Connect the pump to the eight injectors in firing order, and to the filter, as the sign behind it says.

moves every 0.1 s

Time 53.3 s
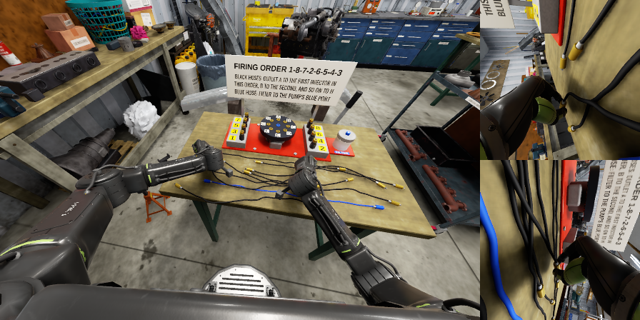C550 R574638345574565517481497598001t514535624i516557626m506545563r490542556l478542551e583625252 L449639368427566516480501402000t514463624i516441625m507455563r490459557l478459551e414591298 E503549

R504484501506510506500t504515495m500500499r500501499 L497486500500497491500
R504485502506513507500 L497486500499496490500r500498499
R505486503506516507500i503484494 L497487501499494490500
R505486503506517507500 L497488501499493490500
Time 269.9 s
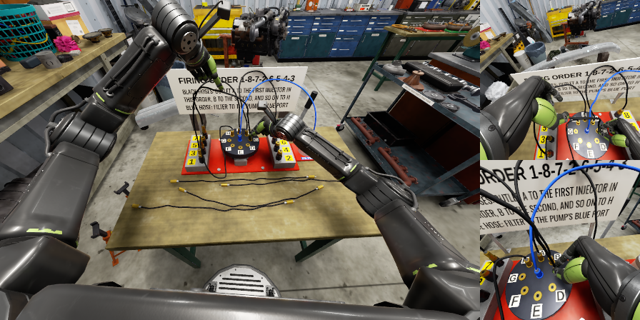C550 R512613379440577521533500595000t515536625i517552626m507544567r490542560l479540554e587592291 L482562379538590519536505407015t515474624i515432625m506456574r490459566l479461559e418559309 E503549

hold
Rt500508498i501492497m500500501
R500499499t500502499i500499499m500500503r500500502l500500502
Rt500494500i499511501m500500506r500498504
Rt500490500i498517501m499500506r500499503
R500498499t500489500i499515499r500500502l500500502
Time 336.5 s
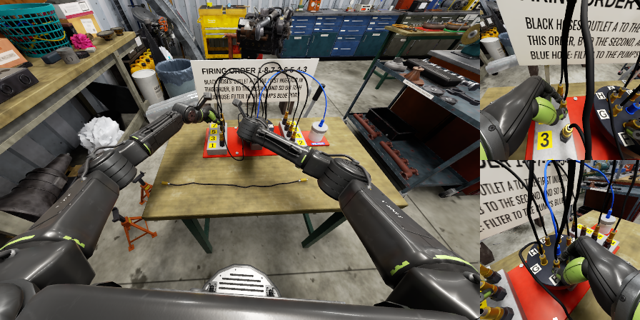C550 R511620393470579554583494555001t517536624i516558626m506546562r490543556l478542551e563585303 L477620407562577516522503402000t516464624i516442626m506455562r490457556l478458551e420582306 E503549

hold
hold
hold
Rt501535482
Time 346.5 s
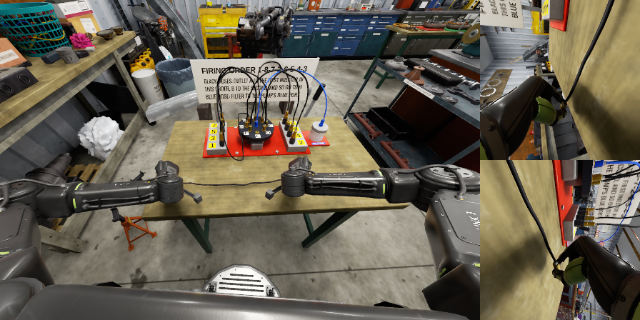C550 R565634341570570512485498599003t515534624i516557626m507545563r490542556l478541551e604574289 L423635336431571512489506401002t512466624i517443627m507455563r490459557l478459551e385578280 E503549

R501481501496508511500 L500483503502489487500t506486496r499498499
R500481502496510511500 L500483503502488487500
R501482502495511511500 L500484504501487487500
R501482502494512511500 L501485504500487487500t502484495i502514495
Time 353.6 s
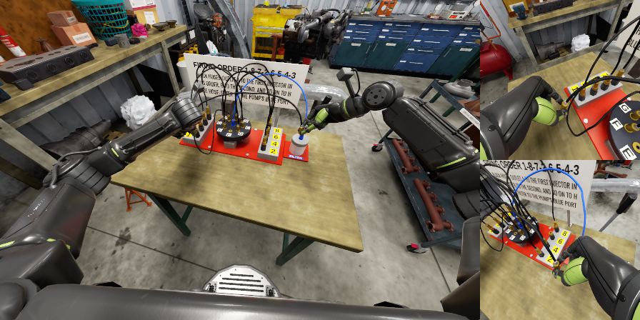C550 R553594362435575485507525596002t514534624i516558626m507545563r490543556l478542551e615571277 L452607375518588543594497467002t514466624i516443626m507455563r490457556l478458551e408581300 E503549

R472509529504502506500 L545498515504493498500e545499521
R466511529502502503500t502516495i503483494 L547497511504497498500e545498518
R465512529501501502500t502519493i503480492 L547498509503499498500e543499513
R470513533t502522491i504477490 L542500512502500498500e540497510
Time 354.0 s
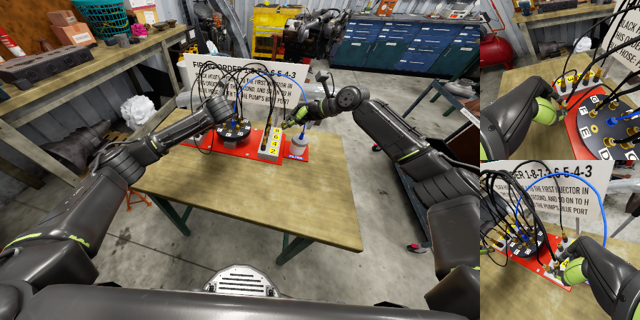C550 R542598373430571489508523597002t514534624i516557626m507545562r490543556l478542551e604575287 L470607380517586549596496473002t515466624i516443626m507455563r490457556l478458551e427580307 E503549

R478517538t503525490i505475489 L536503516502500497500
R487520540502501498500t504527488i506473486 L527507517503500497500t502482494i503517494
R492521539504501497500t504528487i505471485 L519509516504501497500t503479492i504520492
R496517529506501498500 L511508510506500498500t503476491i504523490
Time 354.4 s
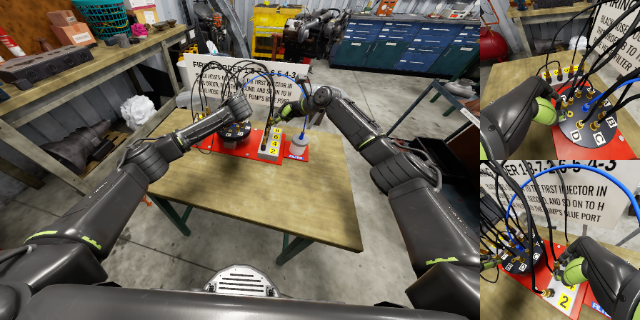C550 R533608392431572490508521597001t514535624i516557626m507545562r490543556l478542551e586575298 L485610389521583552596493473001t515465624i517443626m507455563r490457556l478458551e440580309 E503549

R498511517509501499500i506472486 L506506505509500499500
R500507509509501499500 L504505501509500500500t502491497i499512495m500499499
R500505505508501500500t503523491i504477489 L502505499508500500500t503489496i500515493
R499504503506501501500t502515495i503485494m500500499r500500499 L501504499505500500500t502503503i497499501m499501512r500503510l501503509
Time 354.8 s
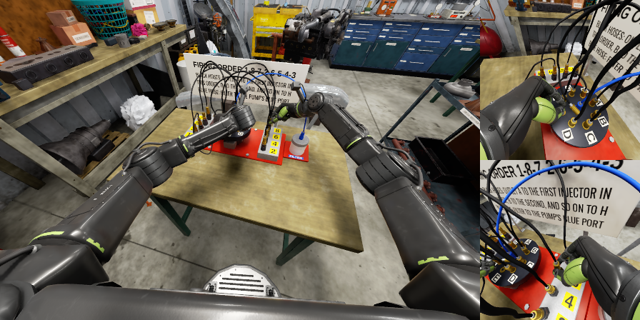C550 R533613398432573499509510599001t514535624i516557626m507545562r490543556l478542551e582578299 L488612391521576562596496472000t513457622i520451624m507455562r490457556l478458551e441583309 E503549

Rt502513496i502487495 Lt502502503
L499500499501500500500t502500502
Rm500500501 L499499499t502499500i500502499m500500503r500500503
Lt503486495i503515495m500500498r500499499l500499499
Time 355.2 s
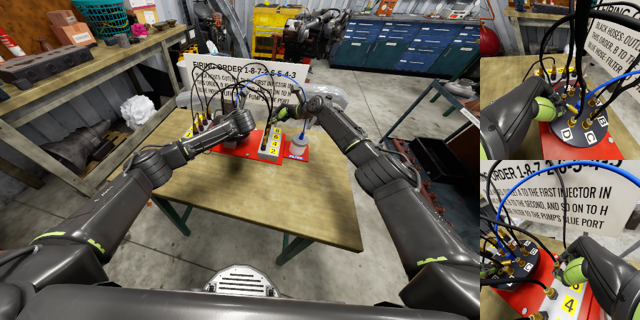C550 R533614399431572501509507599002t514534624i516557626m507545562r490543555l478542551e582579299 L488613391521574563596497472000t513460625i516448626m506456574r490460566l479462560e441584308 E503549

Lt502493498i501508498m500500497r500500497l501500497
Lt502496499i500505499m500500497r500500497l501500497
Li499502499m500500497r500500497l501500497
Lt502496499i500501500r500499499l500499499
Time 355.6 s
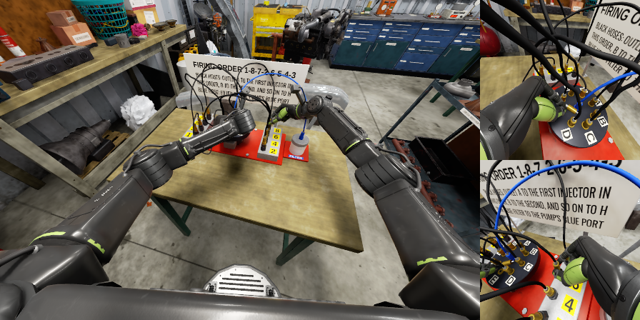C550 R533614399431572501509507599003t514534624i516557626m507545563r490543555l478542551e582579299 L488613391521574563596497472000t513460625i517450625m506456571r490460563l479461557e441584308 E503549

Lt502494498i501504498r500499499
Lm500500499l500499500
Li501504498r500500499l500499499
Lm500500499r500500499
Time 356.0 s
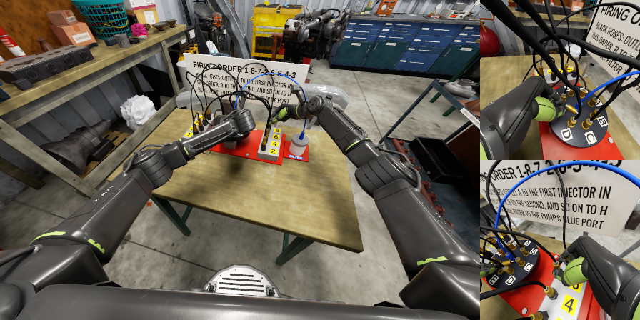C550 R533614399431572501509507599003t514534624i516557626m507545563r490543555l478542551e582579299 L488613391521574563596497472000t514459624i517448625m506456569r490459562l479460556e441584308 E503549

hold
Lt501496499i500504499
hold
hold
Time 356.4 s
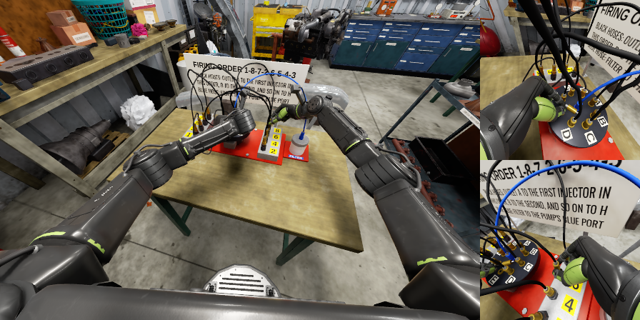C550 R533614399431572501509507599003t514534624i516557626m507545563r490543555l478542551e582579299 L488613391521574563596497472000t513459624i517448626m506456569r490459561l478460555e441584308 E503549

hold
Li501504499
R499496498
R499491498500500499500
R500484498499500497500
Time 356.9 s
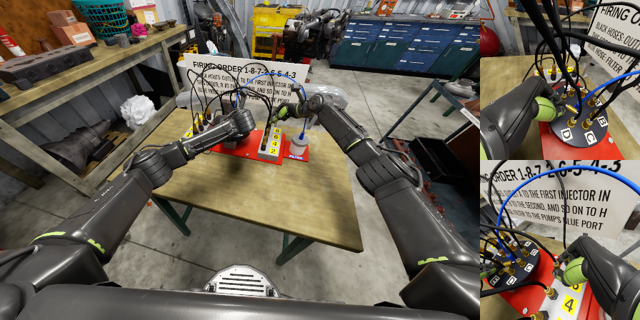C550 R533612399432573501509507599003t514534624i516557626m507545563r490543555l478542551e583579299 L488613391521574563596497472000t513459624i518448626m506456569r490459561l478460555e441584308 E503549

R500478497499500496500
R500473497499500495500 Lt501497498
R500470496498500494500
R501467497498500492500
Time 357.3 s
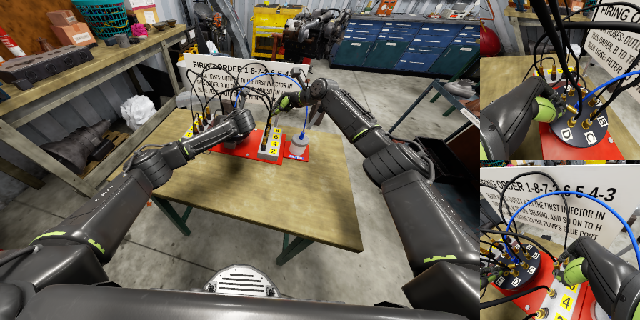C550 R534600398438578499510509599003t514534624i516557626m507545563r490543555l478542551e584572301 L488613391521574563596497472000t513459623i518449626m506456569r490459561l478460555e441584308 E503549

R501467497498500492500
R500466497498500492500
R501467496497500491500
R502467496497499490500
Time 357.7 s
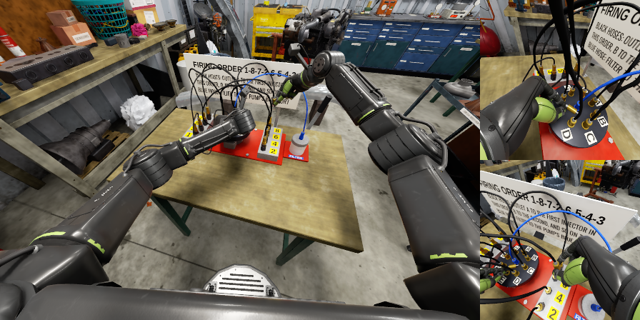C550 R535587397449586496511511599003t514534624i516557626m507545563r490543555l478542551e582562303 L488613391521574563596497472000t513459623i518449626m506456569r490459561l478460555e441584308 E503549

R504468496498499490500 Li500503499
R505468496498500491500
R507469495497500491500
R509470495497500491500
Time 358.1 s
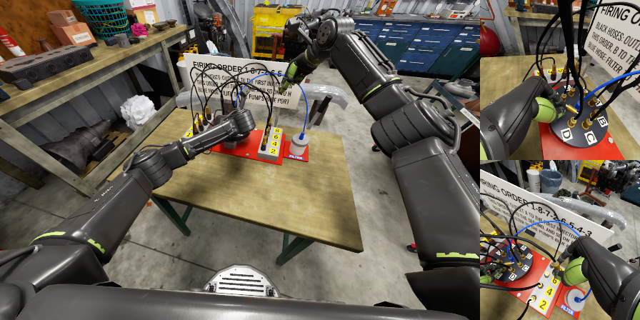C550 R539574396461592492512513598003t514534624i516557626m507545563r490543555l478542551e577550305 L488613391521574563596497472000t513460623i517449626m506456569r490459561l478460555e441584308 E503549

R511471494498500492500
R511474493498500493500
R511479494499500494500
R509484495499500496500
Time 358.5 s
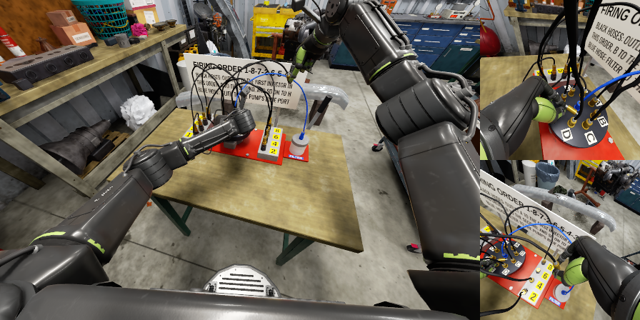C550 R544564395470595490514514598003t514534624i516557626m507545563r490543555l478542551e574541305 L488613391521574563596497472000t513460623i517449626m506456569r490459561l478460555e441584308 E503549

R506489496499500497500 Li501502499
R503492496
R501496497500500499500
hold
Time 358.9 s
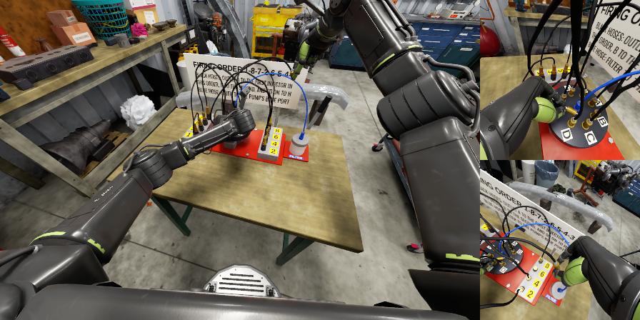C550 R545562394473596489514515598003t514534624i516557626m507545563r490543555l478542551e573538305 L488613391521574563596497472000t513459623i518448625m506456569r490459561l478460555e441584308 E503549

hold
hold
Li500503499
R499499497 Lt502492498i501509497
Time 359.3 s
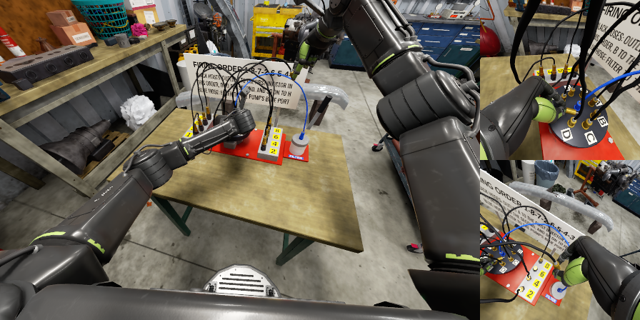C550 R545562394473596489514515598003t514534624i516557626m507545563r490543555l478542551e572538305 L488613391521574563596497472000t513459623i518448625m506456569r490459561l478460555e441584308 E503549

Lt503481493i503520491m500500499r500500499
R499499497 Lt505471486i505530483m500500497r500499498l500500498
Lr500499497
Lt507472487i506528484m500500497l500499498
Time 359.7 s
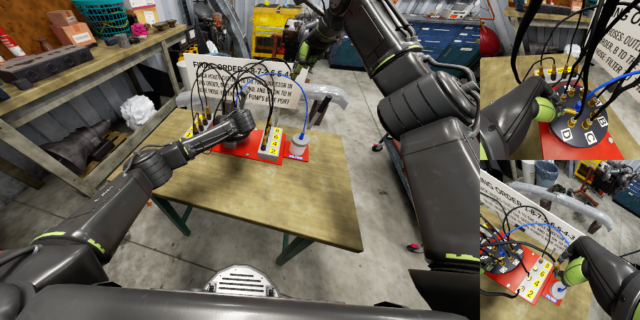C550 R545562394473596489514515598003t514534624i516557626m507545563r490543555l478542551e573538305 L488613391521574563596497472000t510456623i517452624m506456566r490458559l478460554e441584308 E503549

Lm500499497r500499497l500499498
hold
Lt509473487i506528484l500499498
hold
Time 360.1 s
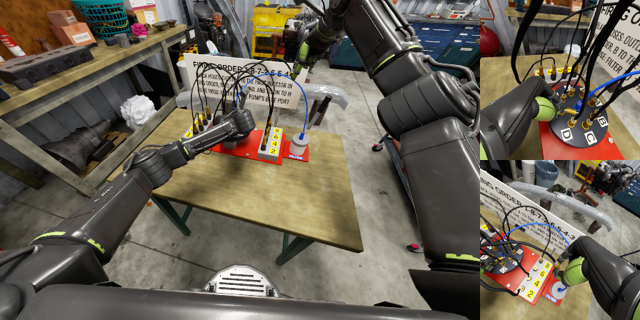C550 R545562394473596489514515598003t514534624i516557626m507545563r490543555l478542551e573538305 L488613391521574563596497472000t509448620i519462620m506455563r490458556l478458551e441584308 E503549

Li505523486m500500499
Lt509482491i503514491
hold
hold
hold
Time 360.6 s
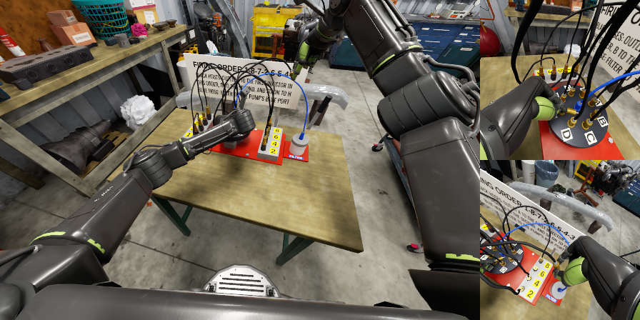C550 R545562394473596489514515598003t514534624i516557626m507545563r490543555l478542551e573538305 L488613391521574563596497472000t509447619i519463620m506455563r490457556l478458551e441584308 E503549

R498494497 L498498494t509485493i503512493m501500500l500501500
R496488496501501501500 L497498489t507501500i499496501m500502503r500501502l500501501
R493482494502501502500e499490498 L495497485t505520504i497481504m500501508r500502506l501501504
R492478493502501502500 L494496483t504526505i496470506m500501509l501502505
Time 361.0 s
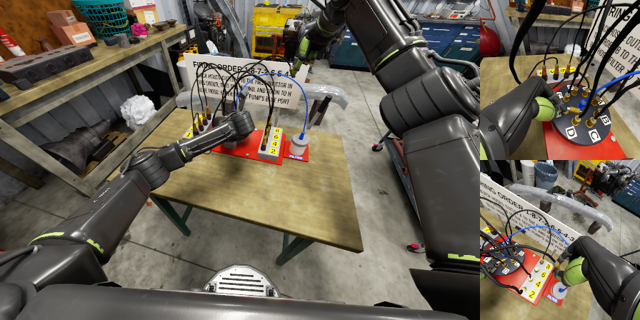C550 R544557393471595491515514598003t514534624i516557626m507545563r490543555l478542551e573536304 L487613387521574563596497472000t509450620i519462619m506456566r490459558l478459552e438585307 E503549

R490473493503502502500 L493496480t504526505i496473506m500500505r500501507
R487471492503502503500 L493496479t506521504i497473505m500500505
R487469492503502503500 L494496481t504508501m500500502r500500502l500500502
R487470492503502503500 L495497483m500500502r500500502
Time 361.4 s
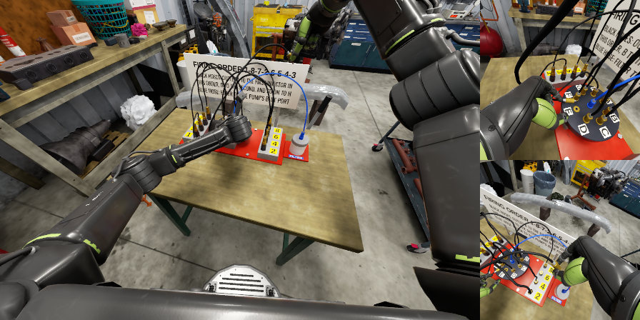C550 R539545391467594496517510598002t514534624i516557626m507545563r490543555l478542551e572531303 L485611379521574564596497472016t514475624i516432625m506456574r490460565l478461556e433587306 E503549

R486471491503502503500 L495498484l500500502e492500498
R485472491502502503500i501491496 L496497486l500500502
R484472490503502503500t501511496i502488495 L497497489
R486478491503502503500t500498502i500502502m499498512r500497511l501497509 L498498492
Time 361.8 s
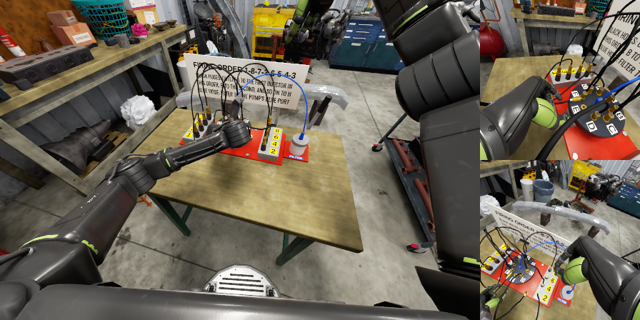C550 R532533388463593501520507598000t515540622i517550623m507545563r490543555l478542551e570526302 L483611374521574563596497472018t515476625i516430625m506456574r490460566l478460559e430588305 E503549

R493489495t500499502
Rt500500502i500500502
R501500499t500504500
hold
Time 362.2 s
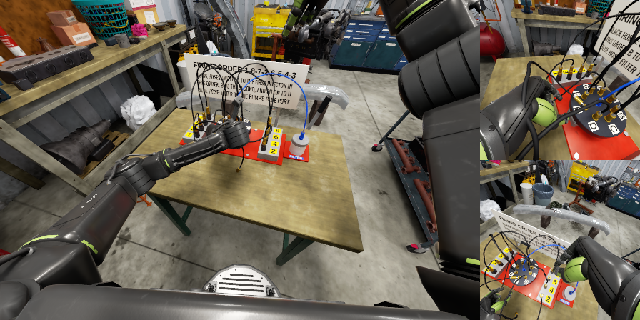C550 R531531388462592502521506598000t515539625i517552626m506543574r490540566l479539559e570525301 L483611373521574563596497472018t515476625i516430625m506456574r490460566l478460559e430588305 E503549

Rt502513495i502487495m500500498r500500498l500500499
Rt503519492i504480491m500500497r500500497l501500497
Rt502510497i502489496r500500497
Rt501503499i501496499m500500497r500500497l501501497
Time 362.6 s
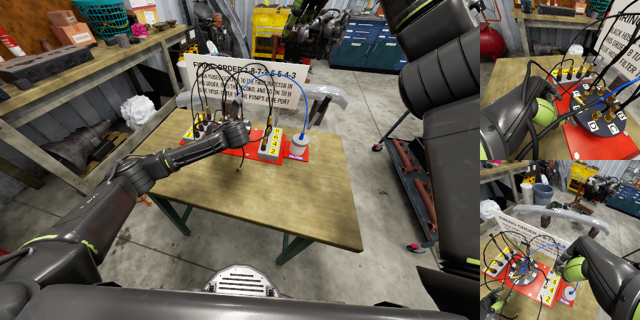C550 R531531388462592502521506598000t514541624i517551625m506543572r490540564l479539557e570525301 L483611373521574563596497472018t515476625i516430625m506456574r490460566l478460559e430588305 E503549

Ri501497499m500500497r500500497l500500497
Rt501503499m500500497r500500497l500500498
Rt501503499i501497499l500500499 L499499499
R500499495t500498499i499505501m501500500r500500501l500500501 L497498499
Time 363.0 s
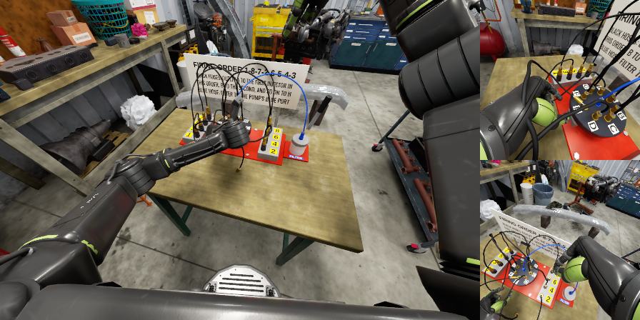C550 R531531388462592502521506598000t514539624i517549625m506543569r490540561l479539555e570525301 L483611373521574563596497472018t515476625i516430625m506456574r490460566l478460559e429588305 E503549

R500500491501500501500t501489500i498518503m500500504r500501504 L495497499
R500501487t500484500i497521501m500500505r500500504l500500502 L493497498501500500500
R500502484501501502500i498521501m500500505r500501503 L491496498
R500502479501501503500i499513499r500500502l500500502 L488493499502500499500
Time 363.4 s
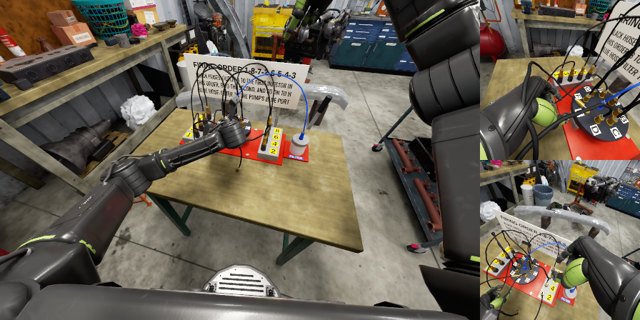C550 R531531383460592504521505598015t515525624i515567627m506543573r490540564l479539556e577528301 L480610373521574564596497472018t515476625i516430625m506456574r490460566l478460559e427588304 E503549

R501503475501500503500t500497500i499504499r500500502 L486489499502500499500
R500503473501500503500i500500499l500500502 L487484498502500499500
R499505472501501504500l500500502 L488479497503500499500
R499505474501501504500 L491475497e492489502
